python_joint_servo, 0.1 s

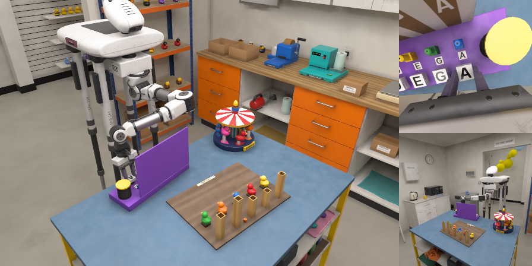R joints -9 97 96 113 -84 -85 -110, 593 -328 919, 17 2 -98, 11 -99 0, 33. Torso joints 671. Base. Camera 1635 -889 1846, -61 60 -52, 70 72 0
arm.servo_j([-0.161, 1.690, 1.682, 1.968, -1.472, -1.485, -1.926])
arm.gripper.move(0.033)
torso.move(0.671)
base.move(0.000, 0.000, 0.000)

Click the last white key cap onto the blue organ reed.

arm.servo_j([-0.158, 1.682, 1.690, 1.966, -1.462, -1.482, -1.936])
arm.gripper.move(0.022)
